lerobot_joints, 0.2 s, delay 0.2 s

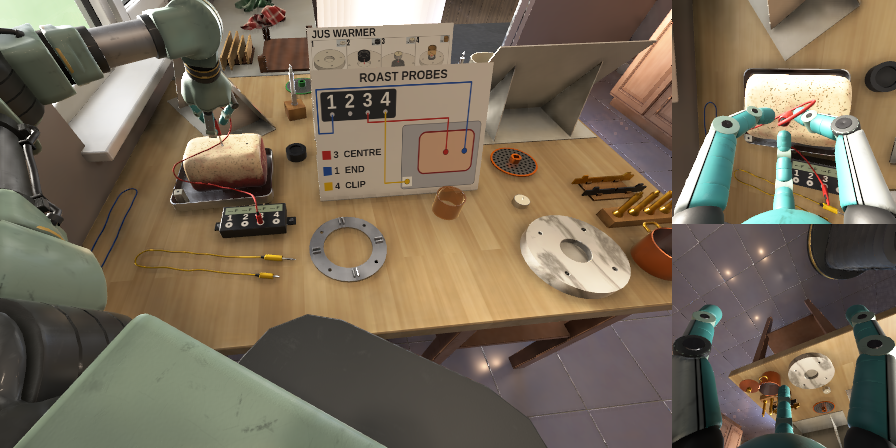R joints 113 81 -85 118 -132 147 96, 334 -429 1123, 0 0 -100, 42 91 0, 142, tips 0 -82 147, 71 41 147, -71 41 147. L joints 108 66 -107 90 106 -106 -150, 521 547 1036, 18 37 -91, 89 -45 0, 25, tips 0 21 147, 18 -10 147, -18 -10 147. Torso joints 387. Base. Head 25 51. Camera 93 33 1416, 57 27 -78, 43 -90 0
{"right_j1.pos": 112.7, "right_j2.pos": 81.1, "right_j3.pos": -85.0, "right_j4.pos": 118.0, "right_j5.pos": -132.1, "right_j6.pos": 146.6, "right_j7.pos": 96.4, "right_grip.pos": 100, "right_thumb_x.pos": 0.0, "right_thumb_y.pos": -81.8, "right_thumb_z.pos": 146.7, "right_index_x.pos": 70.7, "right_index_y.pos": 40.8, "right_index_z.pos": 146.7, "right_middle_x.pos": -70.7, "right_middle_y.pos": 40.8, "right_middle_z.pos": 146.7, "left_j1.pos": 107.6, "left_j2.pos": 66.5, "left_j3.pos": -107.3, "left_j4.pos": 90.3, "left_j5.pos": 106.2, "left_j6.pos": -105.9, "left_j7.pos": -149.5, "left_grip.pos": 18, "left_thumb_x.pos": 0.0, "left_thumb_y.pos": 21.0, "left_thumb_z.pos": 146.8, "left_index_x.pos": 17.7, "left_index_y.pos": -10.4, "left_index_z.pos": 146.6, "left_middle_x.pos": -18.0, "left_middle_y.pos": -10.1, "left_middle_z.pos": 146.7, "t1.pos": 387.5, "forward.pos": 0.0, "left.pos": 0.0, "turn_left.pos": 0.0, "pan.pos": 25.3, "tilt.pos": 51.0}

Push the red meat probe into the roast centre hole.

{"right_j1.pos": 112.8, "right_j2.pos": 81.1, "right_j3.pos": -85.0, "right_j4.pos": 118.0, "right_j5.pos": -132.1, "right_j6.pos": 146.7, "right_j7.pos": 96.4, "right_grip.pos": 100, "right_thumb_x.pos": 0.0, "right_thumb_y.pos": -81.8, "right_thumb_z.pos": 146.7, "right_index_x.pos": 70.7, "right_index_y.pos": 40.8, "right_index_z.pos": 146.8, "right_middle_x.pos": -70.7, "right_middle_y.pos": 40.8, "right_middle_z.pos": 146.8, "left_j1.pos": 107.2, "left_j2.pos": 61.2, "left_j3.pos": -107.0, "left_j4.pos": 65.3, "left_j5.pos": 131.3, "left_j6.pos": -110.3, "left_j7.pos": -167.9, "left_grip.pos": 18, "left_thumb_x.pos": 0.0, "left_thumb_y.pos": 21.4, "left_thumb_z.pos": 146.9, "left_index_x.pos": 17.7, "left_index_y.pos": -10.1, "left_index_z.pos": 147.1, "left_middle_x.pos": -18.5, "left_middle_y.pos": -10.1, "left_middle_z.pos": 146.4, "t1.pos": 387.2, "forward.pos": 0.0, "left.pos": -0.2, "turn_left.pos": 0.0, "pan.pos": 25.3, "tilt.pos": 51.0}
